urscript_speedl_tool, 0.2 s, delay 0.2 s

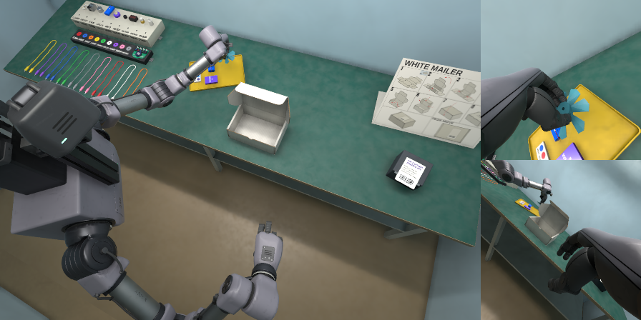R -11 857 80, 5 95 30, 15 -31 94, 51, tips 16 14 124, 23 79 125, 5 80 125, -11 40 66, -27 38 59. L -173 974 982, 0 100 1, -17 1 -99, 22, tips 14 -24 124, 22 -62 125, 5 -61 125, -12 -42 56, -28 -39 51. Base. Camera 1109, -9 92 38, 99 10 0

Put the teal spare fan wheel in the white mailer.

speedl(in_tool([0.000, 0.000, 0.000, 0.00, 0.00, 0.00]), a=5) # right
rq_move(119) # right
set_thumb([0.000, 0.000, 0.000]) # right
set_index([0.000, 0.000, 0.000]) # right
set_middle([0.000, 0.000, 0.000]) # right
set_ring([0.000, 0.000, 0.000]) # right
set_little([0.000, 0.000, 0.000]) # right
speedl(in_tool([0.000, 0.001, -0.002, 0.00, 0.00, 0.00]), a=5) # left
rq_move(235) # left
set_thumb([0.000, 0.000, 0.000]) # left
set_index([0.000, 0.000, 0.000]) # left
set_middle([0.000, 0.000, 0.000]) # left
set_ring([0.000, 0.000, 0.000]) # left
set_little([0.000, 0.000, 0.000]) # left
set_base([0.000, 0.000, 0.00])
